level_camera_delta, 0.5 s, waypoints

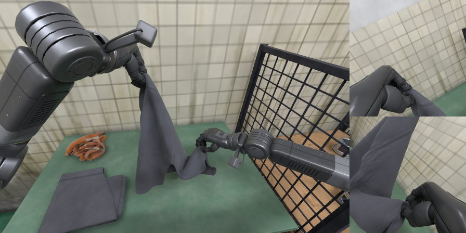R 112 462 440, -31 91 28, -68 -42 60, 0, tips 23 47 121, 20 62 125, 6 43 124, -12 49 122, -27 88 110. L -87 143 399, 23 84 49, 5 50 -87, 0, tips 14 -37 124, 22 -49 125, 4 -48 126, -12 -47 122, -28 -88 110. Base. Head -9 34. Camera 1504, 0 57 82, 100 0 0

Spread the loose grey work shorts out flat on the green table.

R500500499500500501550t492467503i501516500m497535502r499524501l500495500 L500499500t506461479i496523488m501512493r500500500l500499500 B500500500
